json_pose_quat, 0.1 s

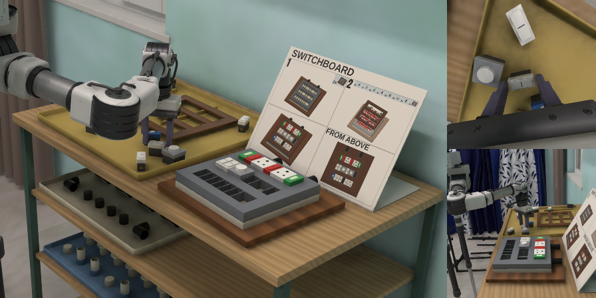R 608 -141 48, 0 0 -100, -56 83 0, 50. Base. Camera -545 -1455 818, 66 62 -41, 70 -71 5
{"arm": {"position": [0.608, -0.141, 0.048], "rotation": [0.000, -0.295, 0.955, 0.001], "gripper": 0.050}, "base": [0.000, 0.000, 0.000]}

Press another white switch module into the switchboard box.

{"arm": {"position": [0.609, -0.141, 0.043], "rotation": [0.001, -0.295, 0.955, 0.001]}}
